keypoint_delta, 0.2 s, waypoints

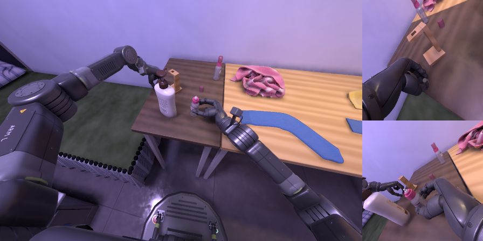R 58 405 361, -89 26 38, 40 -1 92, 29, tips 15 21 125, 24 65 126, 7 65 125, -10 43 56, -22 42 51. L -140 442 550, -1 100 0, -80 -1 -60, 8, tips 15 -32 124, 24 -57 126, 6 -52 126, -9 -40 66, -21 -39 59. Base. Camera 458, -2 81 58, 100 3 0

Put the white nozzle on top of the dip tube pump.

R500501500506500514495500487t501534489i498483494m499488495r500500500l501500500 L501479501506500505493500496t500492499i499505499m500501498r500500496l500500497 B500500500
